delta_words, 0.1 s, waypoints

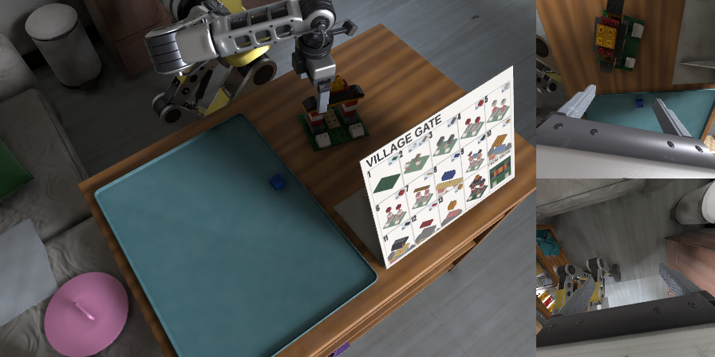R -697 848 1260, 0 100 0, -56 0 83, 110. L 71 739 663, 1 100 0, 31 -1 -95, 100. Base. Camera 1735, -4 86 51, 100 4 0

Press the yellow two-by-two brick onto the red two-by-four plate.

done
